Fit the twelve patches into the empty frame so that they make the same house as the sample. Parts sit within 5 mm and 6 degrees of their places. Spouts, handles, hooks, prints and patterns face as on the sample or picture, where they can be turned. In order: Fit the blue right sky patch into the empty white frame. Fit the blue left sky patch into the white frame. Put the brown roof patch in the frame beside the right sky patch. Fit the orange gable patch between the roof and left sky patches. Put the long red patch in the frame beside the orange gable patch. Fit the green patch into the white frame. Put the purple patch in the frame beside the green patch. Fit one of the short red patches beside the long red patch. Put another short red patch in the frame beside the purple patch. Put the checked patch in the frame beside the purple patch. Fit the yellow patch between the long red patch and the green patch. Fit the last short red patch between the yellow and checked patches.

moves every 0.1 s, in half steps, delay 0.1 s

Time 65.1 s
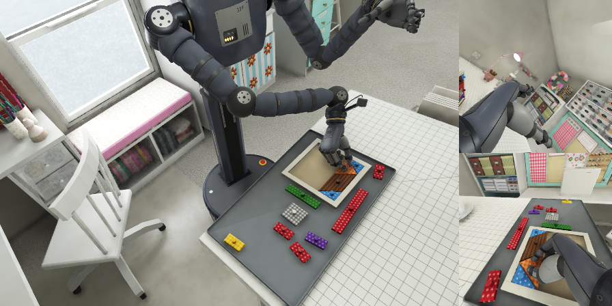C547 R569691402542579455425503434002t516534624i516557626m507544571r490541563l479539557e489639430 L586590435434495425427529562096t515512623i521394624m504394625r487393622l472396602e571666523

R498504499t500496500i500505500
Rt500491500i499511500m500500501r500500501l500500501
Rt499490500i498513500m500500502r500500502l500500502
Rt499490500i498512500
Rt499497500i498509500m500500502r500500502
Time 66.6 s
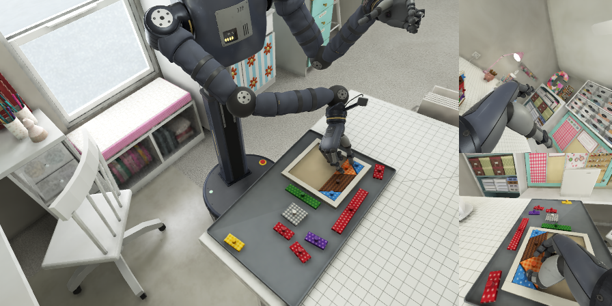C547 R569689401542579455425503434019t515525624i514573626m506544574r491540566l478539559e489639429 L586590435434495425427529562096t515512623i521394624m504394625r487393622l472396602e571666523

R488466460499484497500i501496499e479480461
R484476435495476496500e464480446
R480486418493468495500
R479496411493466495500
R479500411494466493500
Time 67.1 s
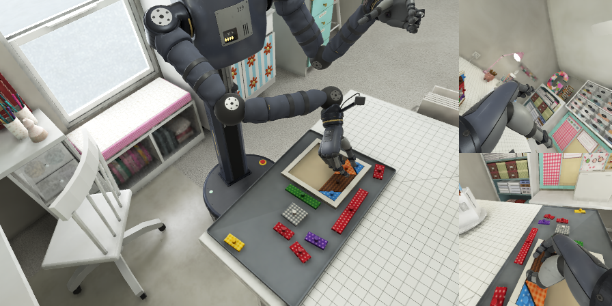C547 R567682389551577461437502422017t515525624i515569625m506544574r491540566l478539559e479636416 L586590435434495425427529562096t515512623i521394624m504394625r487393622l472396602e571666523

R479504415494466493500
R481508421496468494500e451486467
R485514433496474494500e468486478
R487524449497482497500
R492528468499488497500
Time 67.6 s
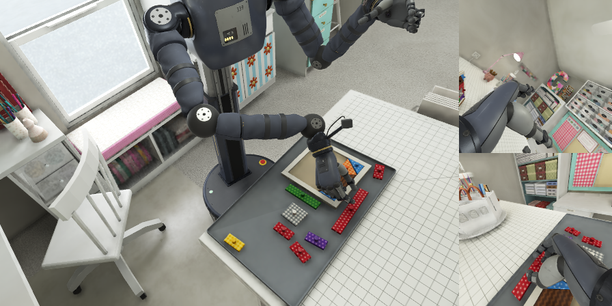C547 R563683368564572474462501407017t515525624i516569625m506544574r491540566l478539559e461632404 L586590435434495425427529562096t515512623i521394624m504394625r487393622l472396602e571666523

R495526487
R498518499
R499510502
hold
hold
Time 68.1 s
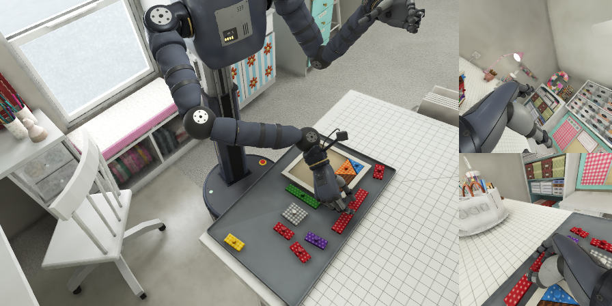C547 R562688364566571477467501406017t515525624i516569625m506544574r491540566l478539559e460634404 L586590435434495425427529562096t515512623i521394624m504394625r487393622l472396602e571666523

hold
hold
hold
R497500501
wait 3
R498514499t500504500i499496500
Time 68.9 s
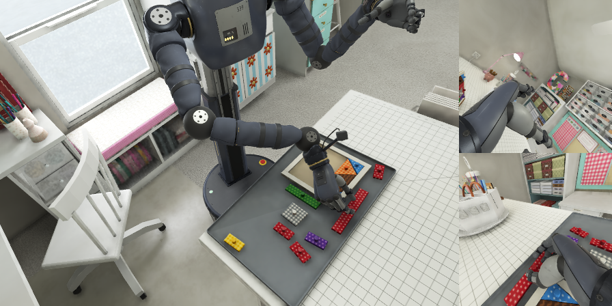C547 R562688365566571477467501406017t515525624i516569625m506544574r491540566l478539559e460634404 L586590435434495425427529562096t515512623i521394624m504394625r487393622l472396602e571666523

R498524499498500499500
R497524501t500504500i500496500
R496516498t500504500i500495500
R496508498
Rt500503500i500495500
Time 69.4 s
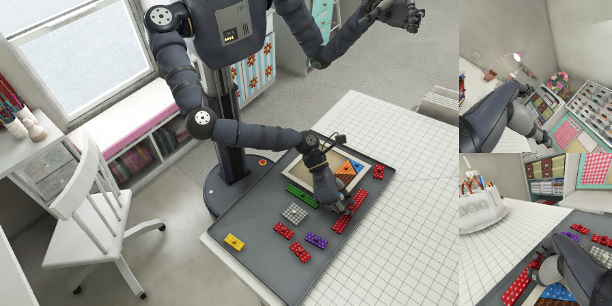C547 R562692365567571477467500406010t515530624i515565625m506544574r491540566l478539559e460636406 L586590435434495425427529562096t515512623i521394624m504394625r487393622l472396602e571666523

R498502499t500503500i501495500
Rt500503500i501495500
Rt500504500i501495500
Rt500504500i501495500
Rt500502499i500497499m500500499r499500499
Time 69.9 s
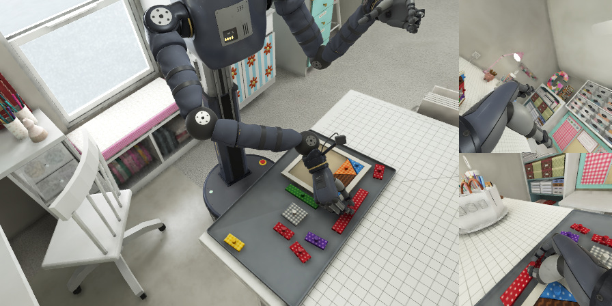C547 R562692365566571477467500406002t515534624i516558626m506544574r491540566l478539559e460636406 L586590435434495425427529562096t515512623i521394624m504394625r487393622l472396602e571666523

Rt500503499i500496498m500500497r499500498l501500498
Rr500500497
Rt500506499i501494499m501500497r500500497l501500497
Rm501500497
hold
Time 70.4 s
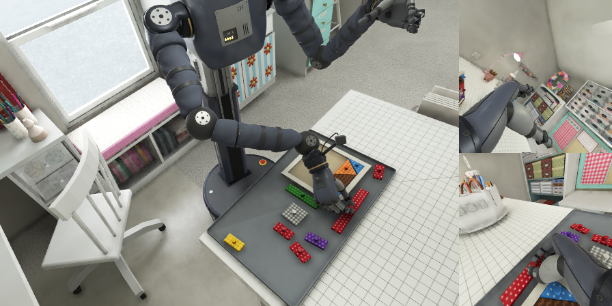C547 R562692365566571477467500406002t515534624i516557626m506544572r490540563l479539557e460636406 L586590435434495425427529562096t515512623i521394624m504394625r487393622l472396602e571666523

R498500499m500500498r500501498l500501499
R498488499
R497472501
R495456513e503480488
R491450533500502500500e499480487
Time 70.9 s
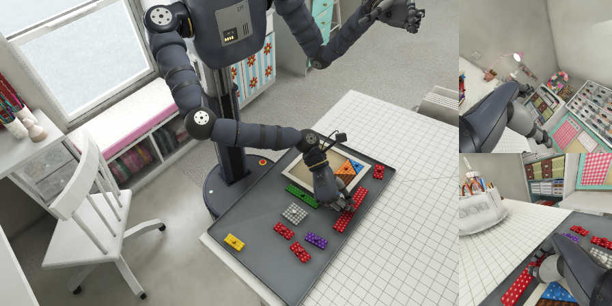C547 R562689365566571477467500406001t515534625i516557626m507544569r490541561l479540555e459635405 L586590435434495425427529562096t515512623i521394624m504394625r487393622l472396602e571666523

R484462558e498494495
R479480582500504500500e502508505
R478494593500504500500e510516513
R478502593500504500500
R482510586500504500500e513542531
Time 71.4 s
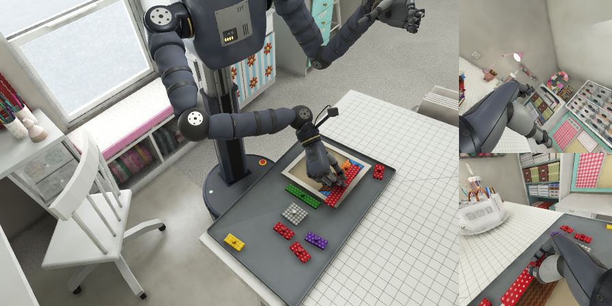C547 R558680382566571475464499407001t515534625i516557626m507544569r490541561l479540555e456634403 L586590435434495425427529562096t515512623i521394624m504394625r487393622l472396602e571666523

R484516576e515548537
R487524557500502500500
R489530537e515534532
R495530517e511530531
R497526503e510524524
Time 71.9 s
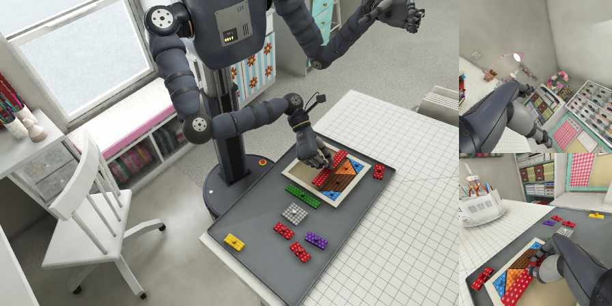C547 R554684400565571473462499407001t515534625i516557626m507544569r490541561l479540555e456644410 L586590435434495425427529562096t515512623i521394624m504394625r487393622l472396602e571666523

R498516499
hold
hold
hold
R499504497503506497500t502506498
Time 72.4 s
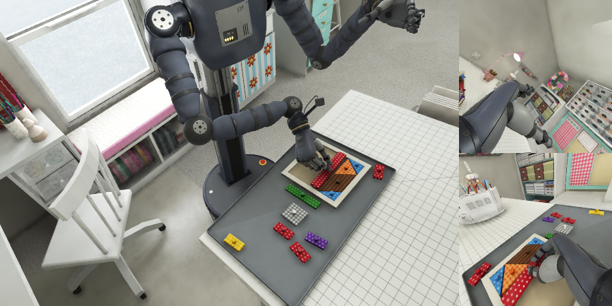C547 R554687400565571473462499407001t515534625i516557626m507544569r490541561l479540555e455647412 L586590435434495425427529562096t515512623i521394624m504394625r487393622l472396602e571666523

R499506497505510493500
R498510499
R496514498
R496512498
R499510497
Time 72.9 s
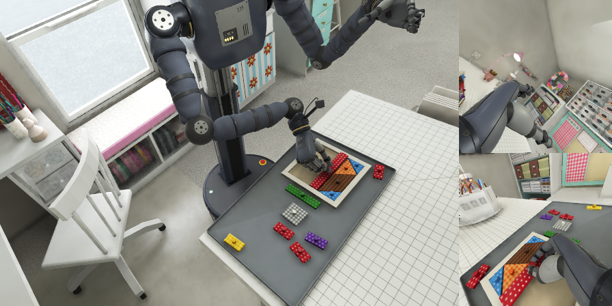C547 R554689400566570472458502409001t516534624i516557626m507544569r490541561l479540555e455649414 L586590435434495425427529562096t515512623i521394624m504394625r487393622l472396602e571666523

hold
R500506496
hold
R499504497
hold
